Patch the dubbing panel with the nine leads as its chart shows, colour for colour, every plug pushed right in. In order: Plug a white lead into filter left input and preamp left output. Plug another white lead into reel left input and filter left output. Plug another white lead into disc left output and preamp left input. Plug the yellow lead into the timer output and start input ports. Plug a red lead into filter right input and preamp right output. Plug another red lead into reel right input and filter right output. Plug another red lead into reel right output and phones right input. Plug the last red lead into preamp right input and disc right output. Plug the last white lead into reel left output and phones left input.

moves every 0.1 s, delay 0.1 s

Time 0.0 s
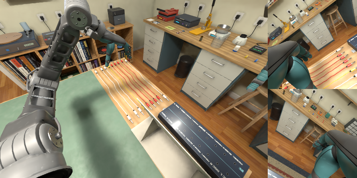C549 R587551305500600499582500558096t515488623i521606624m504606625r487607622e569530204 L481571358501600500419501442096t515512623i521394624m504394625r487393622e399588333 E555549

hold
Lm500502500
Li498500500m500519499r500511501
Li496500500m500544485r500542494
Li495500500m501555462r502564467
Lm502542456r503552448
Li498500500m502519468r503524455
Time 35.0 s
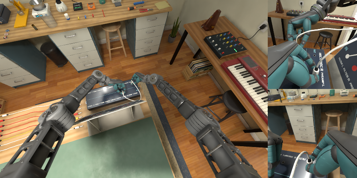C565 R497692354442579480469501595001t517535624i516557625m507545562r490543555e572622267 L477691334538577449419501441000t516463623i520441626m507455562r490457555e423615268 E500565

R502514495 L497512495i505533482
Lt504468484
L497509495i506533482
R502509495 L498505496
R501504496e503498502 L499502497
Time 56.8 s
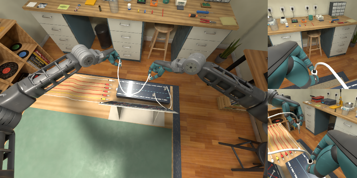C565 R524630331454585474452500588002t515535624i516560625m506545563r490543556e622588259 L477629353553585494488500401003t515465624i516440625m507455562r490457556e388589264 E500565

hold
hold
hold
hold
R500502500 L501502500
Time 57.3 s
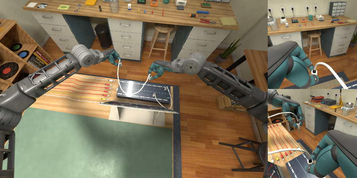C565 R524630331454585474452500588002t515535624i516560625m506545563r490543556e622588259 L477629353553585494488500401003t515465624i516440625m507455562r490457556e388589264 E500565

R498512500500500501500 L503511499
R496524500499500502500 L506524498
R494537500499500503500 L509537497
R492546501499501504500 L512546498
R492551501499501504500 L513550497500501499500
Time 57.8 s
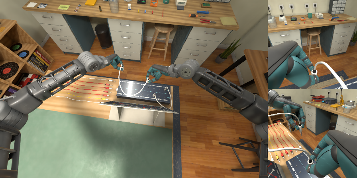C565 R521642331451583473452500588002t515535624i516560625m506545563r490543556e621593259 L480641353553585493488500401003t515465624i516440625m507455562r490457556e390593264 E500565

R492551500499500504500t501507498i501492498e487523501 L512550497e514519501
R494551500499500503500 L510550497e515518501
R496550501499501502500t501509497i502490497 L507549498t500493498i501506499e516519500
R498546500t501511497i502489496 L504546499
R499539500t501513496i502487495 L501539500t500491497i501508498
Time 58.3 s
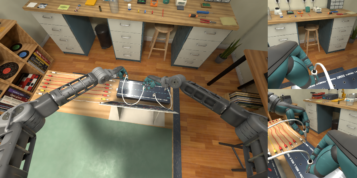C565 R518670331447580472452499588002t515535624i516559625m506545563r490543556e613606259 L485668352553584493487500401002t515465624i516440625m507455562r490457556e398604265 E500565

R500527501t502515495i502485494 L500528500t501492498i501508498
R500517501t502513496i502488496 L500518500t502493498i501507498
R500509500t502511497i502490497 L500508500
Rt502506498i501494498 Lt501494498
hold
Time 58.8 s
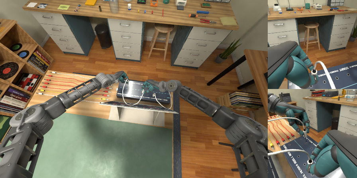C565 R518681331447580472452499588002t514535624i516559625m506545563r490543556e608613257 L486679352553584493487500401002t515464624i516440626m507455562r490457556e403609264 E500565

Rt501506498
hold
hold
hold
R499499501
hold
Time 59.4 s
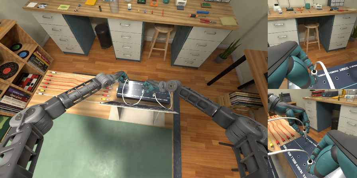C565 R518681331447580472452499588002t515535624i516559625m506545563r490543556e608613257 L486679352553584493487500401002t515464623i516440626m507455562r490457556e403609264 E500565

hold
hold
R500504501500500501500 L496503501501500499500
R499507502500500502500 L492506502502500499500
R499508501500500502500 L493508500
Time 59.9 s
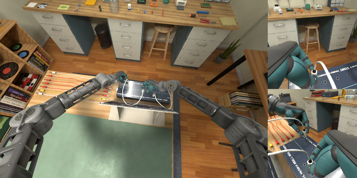C565 R518681332446579472452499588002t515535624i516559625m506545563r490543556e607613258 L485680352554584494487501401002t515464623i516440626m507455562r490457556e403610264 E500565

R500508501 L497507500
R500507501 L500506501
R500506501 L500506501
R500506500 L500506500
R501507499 L500506499
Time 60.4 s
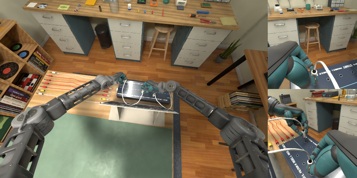C565 R517685332445579472452498588002t515535624i516559624m506545563r490543556e605616257 L483684352554584495487502401002t515464623i516440626m507455562r490457556e403611263 E500565

Rt501509498i501492498
Rt501507498i501494498 Lt502493498
hold
hold
L500500500
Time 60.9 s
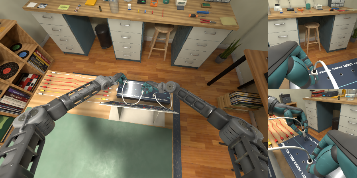C565 R517686332445579472453498588002t515535624i516560625m506545563r490543556e604617257 L483685352554584495487502401002t515464623i516440626m507455562r490457556e404611263 E500565

Rt501508498i501492498 Lt502492497i501508497m500500501
R500501500t501513496i502487496 L500501500t503487495i502513495
R500502500t501514495i502486495 L500503500t502486495i502514495
R500504499t501514495i502485494 L500505500
R500506499 L500506499
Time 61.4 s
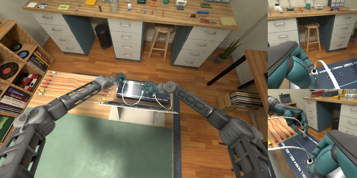C565 R517687332445579472453498588001t515536624i516559625m506545563r490543556e604617257 L483686352554584495487502401001t515464623i516440625m507455563r490457556e404612263 E500565

R500508499 L499507499
R500510498t502516494i503485494 L499510498t502484495i502516495
R501513497t501520493i503481493 L499512497t502481493i503519493
R501513497t502523491i504478491 L499513497t503478491i504522490
R502514497t502526489i505475489 L499514497t503475489i505526488
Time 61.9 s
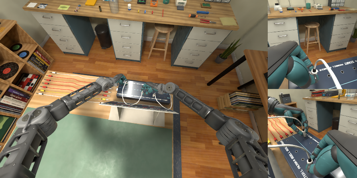C565 R517690332445578472453497588001t517535624i516558624m506545563r490543556e603619256 L483689352555584495487503401001t516463623i516441625m507455563r490457556e405613263 E500565

R502516496t501530487i505473487 L499516496t502472487i505527487e505502502
R501515495t501533484i506471484 L499516495t502468484i506529485
R502513494 L498513495t501468484m500500499
R502512494
R502511495t502533484 Lt501469485
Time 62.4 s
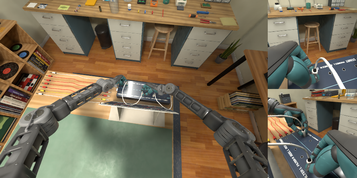C565 R518693332444578473453497588001t518536624i517557624m506545563r490543556e601621255 L483692352555583496487503401000t518464623i516442625m507455563r490457556e407613263 E500565

R501507496 L499506496
R500503497e501496503 L500502497
R500500498499500499500 L500500498
R500499499 L501498499
R500499499
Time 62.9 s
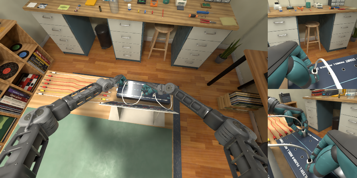C565 R517692332445579472452498588001t517536624i516558624m506545563r490543556e601620256 L483691352554584495487502401000t517463623i516441625m507455562r490457556e407613264 E500565

Rt502526489i504477490
Rt502518493i503484494m500500499r499500499 L500499500
Rt501515495i502487496
Rt501511496i501490496 Lt501476489i504523489
R499501500t500504499i500496499m500500501r501500501 L500500500t500491497i501508497
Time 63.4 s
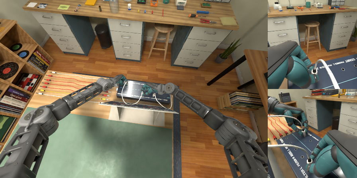C565 R518692332445579472453498588002t516535624i516559625m506545562r489543555e601619256 L483691352554584495487502401001t516463623i516441625m507455562r490457556e407613264 E500565

R500503500t500499500i500501500m500500501r501500501 L500502500t500501500i499499500
R500502500t500497500i500503500 Lt500504500i498497500
Rt500496500i500504500 L500501500t500505500i499496500
R500500500i500503500 L500500499
R501497501t500496500m500500502r500499501 L499497500t501503500m500500501
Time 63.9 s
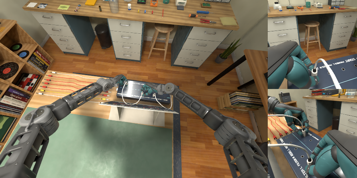C565 R517693332445579472452498588007t516531624i516562625m506545563r490543556e601620256 L484691352554584495487502401007t516468623i515437625m507455562r490457556e407613264 E500565

R507489504t499497500i499501500m500501504r500498505 L493489501t500503500m500500502r500502504
R513480506t499498500i499501500m500499505 L486478502t500502501m500502507r500503506
R519467507500500497500i499501500m500498507r500499505 L481466503500500502500t499502501i500499500m500503507r500502508
R522458505501501494500m500499505r500499505 L479457504501500505500m500501507
R521453501502502491500m500501504r500499505e532461502 L481453505501500508500r500500504
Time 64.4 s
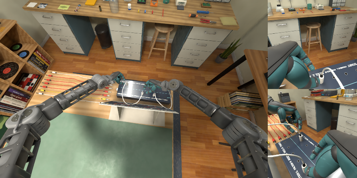C565 R524682334447580472453499588011t516528624i515565625m506544569r490541561e607615257 L477680353552585495487502401010t515471624i515435625m507457569r490460563e400609263 E500565

R517452496502503488500m500500502 L484453503500500509500m499499504
R515451494502503487500m500500502 L485452503501500511500e484472504
R514451493502503486500 L485452504501500512500e487471505
R514451492502504486500m500500502 L485452504501501512500m500500501e490473505
R515450492502504485500 L486452503500501512500e493474505
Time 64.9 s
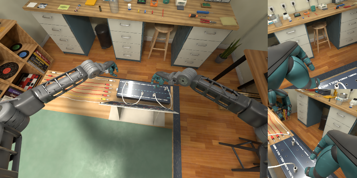C565 R533656332466592479458505591011t515528624i515565625m506544573r490540566e621595257 L468654355535594497487502401011t515472624i515434625m506457573r490460566e390595263 E500565

R515450492502503485500 L486452503500500512500e495475505
R513452494502503486500 L487453504501500511500e497476505
R511461494502503488500 L489462503501500510500e499479505
R508471495501502491500 L491472502500500508500
R504484497 L496485501500500504500
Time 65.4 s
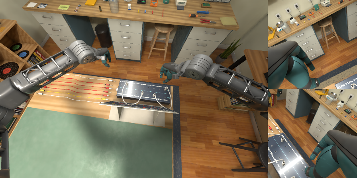C565 R541632329488598486467509594011t515528624i515565625m506544574r490540566e627581256 L460631356515599498487500401011t515472624i515434625m506457574r490460566e387582265 E500565

L499494501
R500500500
hold
hold
hold
B500502500
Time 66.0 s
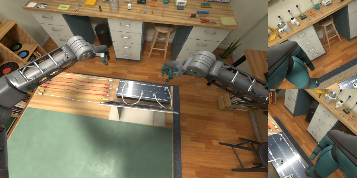C565 R542629329490598486467510594011t515528624i515565625m506544574r490540566e627580256 L459628356513599498487500401011t515472624i515434625m506457574r490460566e387580266 E500565

B501507499
B502515498
B503523497
B505530496
B506537495
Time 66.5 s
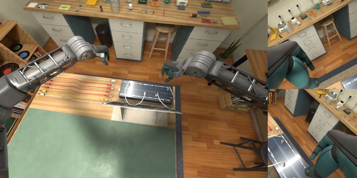C565 R542629329490598486467510594011t515528624i515565625m506544574r490540566e628580256 L459629356513599498487500401011t515472624i515434625m506457574r490460566e389580266 E500565

B506543494
B506549493
B507555493
B508559492
B508563492
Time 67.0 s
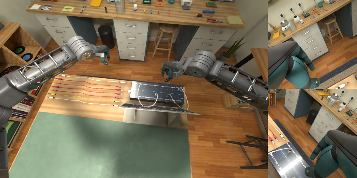C565 R542629329490598486467510594011t515528624i515565625m506544574r490540566e630580256 L459629356513599498487500401011t515472624i515434625m506457574r490460566e390580265 E500565

R500500500500500499500 B507567491
B507569491
B507571491
B507571491
B507571490
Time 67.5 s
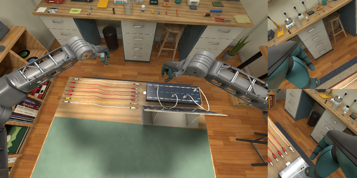C565 R542629329490599486467510594011t515528624i515565625m506544574r490540566e630580256 L459628356513599498487500401011t515472624i515434625m506457574r490460566e391580265 E500565

B506570490
B504569491
B504566492
B504562492
B503557492
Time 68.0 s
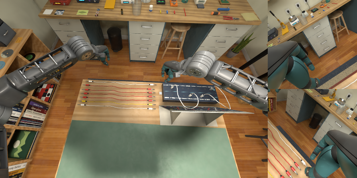C565 R542629329490598486467510594011t515528624i515565625m506544574r490540566e630580256 L459629356513599498487500401011t515472624i515434625m506457574r490460566e390580266 E500565

B502553493
B502547494
B502541494
B501534495
B500527496
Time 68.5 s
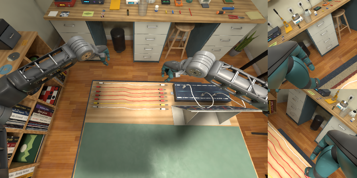C565 R542629329490599486467510594011t515528624i515565625m506544574r490540566e629580256 L459628356513599498487500401011t515472624i515434625m506457574r490460566e389580266 E500565

B501520498
B501512499
hold
hold
hold
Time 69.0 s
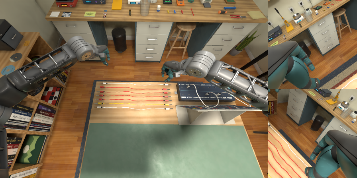C565 R542629329490598486467511594011t515528624i515565625m506544574r490540566e627580256 L459628356513599498487500401011t515472624i515434625m506457574r490460566e387580266 E500565

hold
hold
hold
hold
R501507497501501496500 L498507494500500504500
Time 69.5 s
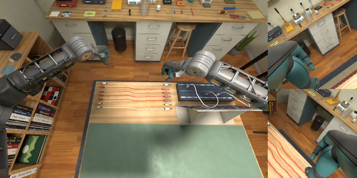C565 R542629329490599486467510594011t515528624i515565625m506544574r490540566e627580256 L459628356513599498487500401011t515472624i515434625m506457574r490460566e387580266 E500565

R503516493502502492500 L495516486501499508500
R504525489503502488500 L492526478501499512500
R505531487503503485500 L491531474501499515500
R505532486504504484500 L491532473501498517500
R506533486504504483500 L491533472501498517500
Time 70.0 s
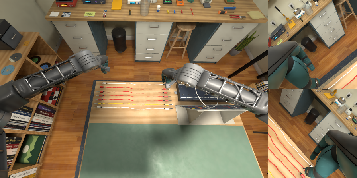C565 R545641324509599490473512596011t515528624i515565625m506544574r490540566e625582257 L455640347494600500489499401011t515472624i515434625m506457574r490460566e385582264 E500565

R506533486504503483500 L491534472501499517500e502507500
R505534487504503483500 L490534472502499517500e504508501
R505534487504504483500 L490533473502498517500e507512502
R506534486504504483500 L491534472501498517500e509514503
R506534486504503484500 L491534472501499517500e511514504
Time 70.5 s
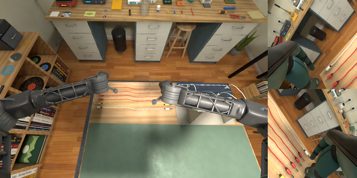C565 R549659317539592496483511598011t515528624i515565625m506544574r490540566e619590262 L449658332463593501493499400011t515472624i515434625m506457574r490460566e387587264 E500565

R506534486504503484500 L491535472501499517500e512516504
R505534486504504483500e477519511 L490535473501498517500e515518504
R505534487504504483500e474520511 L490535473501498517500
R505534489504504483500e473522508 L491534475501499517500
R505535489503504484500e471524506 L493534478501499517500
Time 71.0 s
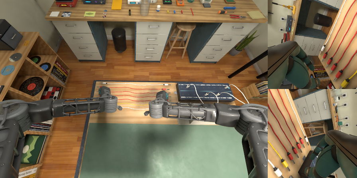C565 R554676310565576500493507600011t515528624i515565625m506544574r490540566e607600267 L443676317436577501496498400011t515472624i515434625m506457574r490460566e394596266 E500565

R503535490503503484500e469524504 L494535482502498517500
R503534493504503484500e467525502 L495534485502498516500
R502529494503503486500e471522500 L497528488501499513500
R501521496502502490500e477516499 L498521492501500510500
R500511498501501495500 L499512496500500505500
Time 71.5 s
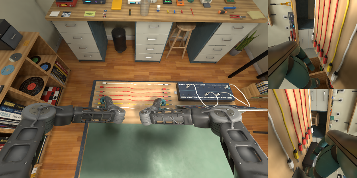C565 R556693306584555499500501600011t515528624i515565625m506544574r490540566e591613268 L439692308417556501499500400011t515472624i515434625m506457574r490460566e408609267 E500565

hold
L500500500500500500500
hold
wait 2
R501500501
hold
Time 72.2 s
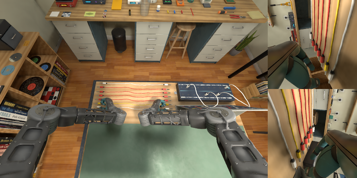C565 R556695305585553499501501600011t515528624i515565625m506544574r490540566e588615268 L439694308415553501499500400011t515472624i515434625m506457574r490460566e410611267 E500565

hold
hold
R508508498 L491508500500499500500
R515516497501499500500 L483516499
R514522497 L484522498
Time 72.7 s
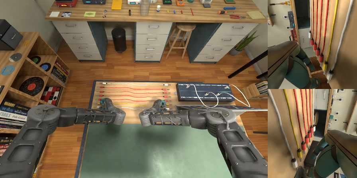C565 R559697305585553499500500600011t515528624i515565625m506544574r490540566e589615267 L436697308415553500500500400011t515472624i515434625m506457574r490460566e410612266 E500565

R508524498 L491523499500500500500
R503520499 L497517500
R501514498 L499509499
R500509498 L500504498
R499506499 L500504497
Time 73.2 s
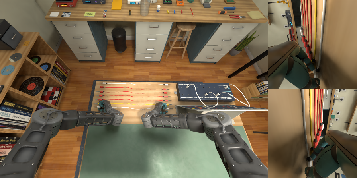C565 R562707304585553500500500600011t515528624i515565625m506544574r490540566e587620264 L433705307415553500500500400011t515472624i515435625m506457574r490460566e411616264 E500565

L500505497
L500505497
L500504498
L500504499
Ri500501500 L500503499
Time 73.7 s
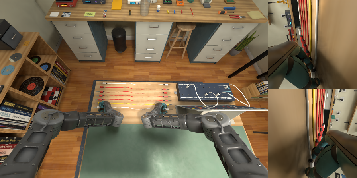C565 R562708304585553500500500600011t514528624i515565625m506544574r490540566e587620264 L433707306415553500500500400011t514472624i515435625m506457574r490460566e412617263 E500565

hold
Rt502501500
Ri500500501 Li500499501
Rt501504500i500498500 Lt501495500i500503501
R502501500t501510498i501491498m500500498r500500498 L498502499
R503502500t502517495i502484495m500500497r500500497 L497502499t501495500i501505500
Rt503518494i503483494m500500497 L497502498t501495500i501507500
Rm500500497r500500497 Lt501495500i501507500
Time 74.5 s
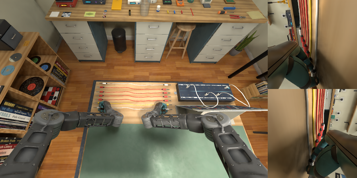C565 R562708304585553501500499600002t515535623i516560624m506544572r490540564e587620264 L433707306415553500500501400006t514468624i515437626m506457574r490460566e411617263 E500565

Rt502512496m500500497r500500497 L498502497t500495500i501508500
R500501497i503486495m500500497 L498501497t500496499i501507498
R500499497t502513496i503485495m500500497r500500497 L498500497t501490496i502514495m500500498r500500498
R500496498m500500497 L499497498t502483493i503520491m500500497r500500497
R497486499499500503500m500500497r500501497e508490506 L503487499500499497500t503480492i504520491m500500497e493490505
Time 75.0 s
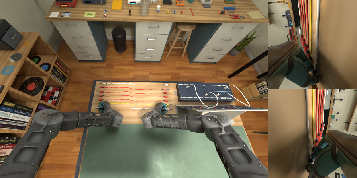C565 R562708304585553501500499600001t515536623i517560624m507544568r490540560e587620264 L433707306415553500500500400002t515466625i516441626m506457574r490460565e411617263 E500565

R493473502499499506500t501508498i500491497m500500497 L506475501500499494500t502485495i502512495m500500497r500500497
R486464507498497510500t501507498i500493498m500500497 L509465506500499489500t501491498i501508498m500500497r500500497
R481461510497497514500t501505499i500495499m500501498r500501499 L509462508501499485500t502489497i501510497m500500497
R479465514496497517500t501507498i501493498 L507466512501499484500t502488496i502513496m500500497r500500497
R479472517496496517500t501509497i501491497r499501499e517479504 L505472514501498483500t502486495i503515494m500500497e476478498
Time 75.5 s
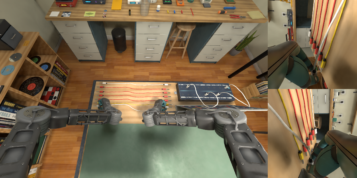C565 R557694306576565501496503600002t515535623i516560625m507544563r490542557e596611267 L436693307424566500501501400002t515465624i516441626m506456569r490460560e401608264 E500565

R479476518496496517500t501508497i501492497r499501499e514481504 L504475515501498482500t502488496i502513495m500500497r500499497
R479476518497496517500t501505499i500495499e513483502 L504476515501499483500t501491498i501509497m500500497
R480477518497496517500 L503477515501499483500
R480477518496496518500 L504477515501499482500m500499498r500499499
R479477518496496518500t501507499i501493498 L503477515501499482500
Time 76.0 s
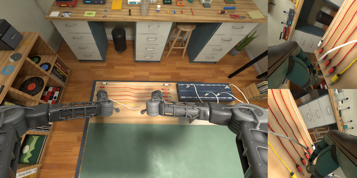C565 R544681315552585501487507599002t515535624i516560625m507545563r489543555e604602268 L440680315449586500504503400002t515466625i516442626m506456564r490459557e389598261 E500565

R479477518497497518500 L503477515501498483500
R480478518497496517500 L503478514501498483500
R480478519496496517500i501492498 L503478514501499482500
R480478519496496518500t501509497i502490497 L503478515501499482500
R480477519497496518500t500507498i501492498e504491502 L503478515501499482500e488486490
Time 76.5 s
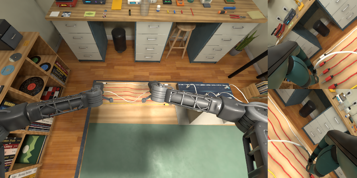C565 R531669325522597496477509597002t515535624i516560625m507545563r489543555e608597268 L443668323480598501508503400002t515466625i516441626m506455563r490458556e379591254 E500565

R480478518497496517500 L503478515501499482500e488488490
R480478519496497517500 L503478515501499482500e489491489
R479479518496496518500 L502479514501499483500
R480478519497496518500t501508497i501491497 L503479514501498483500
R480479518497496518500 L504479514501498482500
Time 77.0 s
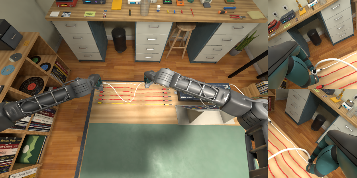C565 R519657335490599489468507594002t514535624i516560625m507545563r489543555e608594269 L445656331512599504510502401002t515466625i516441626m506455563r490458556e373586249 E500565

R479479518496496518500t501507498 L503479515501499482500
R479480518496496517500i501492498 L502480515501499482500
R480480518497497517500 L503480514501499483500
R483484515497497515500 L503484511501499486500
R488488511498498511500t502509497i502491497 L502487509501499489500
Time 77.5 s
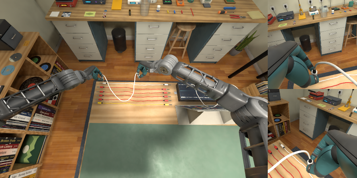C565 R506645344461590481460502592002t514535624i516559625m507545563r489543555e604595272 L448645339543590506513500401002t515466625i516441626m506455563r490458556e370584245 E500565

R494494506499499506500i501492497 L501493505500499494500t502490497i501509497r500499499
Rt502508497 L500498501500500498500
R500500500t501508498
hold
hold
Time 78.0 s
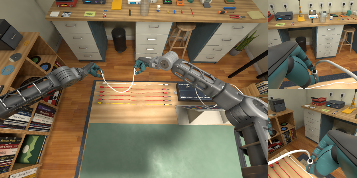C565 R503642347452585478458500591002t515535624i516559625m507545563r489543555e601596273 L449641341552585507514500401002t515465625i516441626m506455563r490457555e370583245 E500565

hold
hold
hold
hold
hold
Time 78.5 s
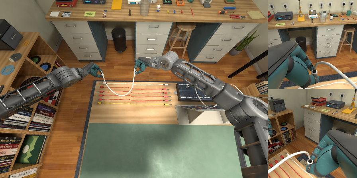C565 R503642347452585478458500591002t515535624i516559625m507545563r489543555e601596273 L449641341552585507514500401002t515465625i516441626m506455563r490457555e370583245 E500565

hold
hold
hold
hold
B500498499
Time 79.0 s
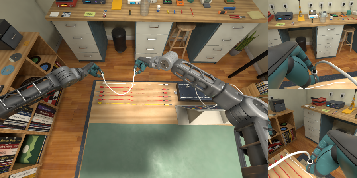C565 R503642347452585478458500591002t515535624i516559625m507545563r489543555e601596273 L449641341552585507514500401002t515465625i516441626m506455563r490457555e370583245 E500565

B500493497
B500486493
B499478488
B499469484
B500462481
